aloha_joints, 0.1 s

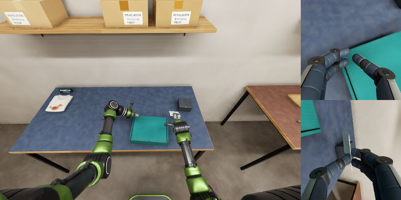R joints -8 0 99 -7 -71 14, 642 -186 182, 93 -9 -36, 36 -4 93, 0, tips 0 -7 146, 12 7 146, -12 6 147. L joints 3 23 69 53 -88 43, 688 116 156, 53 -31 -79, -50 -86 0, 4, tips 0 11 146, 12 -10 147, -12 -10 147. Torso joints 749. Base. Head 0 48. Camera 113 0 953, 67 0 -74, 0 -100 0
[0.049, 0.395, 1.209, 0.920, -1.544, 0.745, 0.03, 0.000, 0.011, 0.146, 0.012, -0.010, 0.147, -0.012, -0.010, 0.147, -0.138, 0.000, 1.721, -0.118, -1.234, 0.248, 0.00, 0.000, -0.007, 0.146, 0.012, 0.007, 0.146, -0.012, 0.006, 0.147, 0.749, 0.000, 0.000, 0.000, 0.001, 0.837]

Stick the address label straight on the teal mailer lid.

[0.049, 0.395, 1.210, 0.921, -1.544, 0.745, 0.03, 0.000, 0.011, 0.145, 0.012, -0.009, 0.147, -0.012, -0.010, 0.146, -0.226, -0.010, 1.742, -0.154, -1.263, 0.334, 0.00, 0.000, -0.001, 0.143, 0.012, 0.004, 0.144, -0.012, 0.002, 0.145, 0.749, 0.000, 0.000, 0.000, 0.001, 0.837]
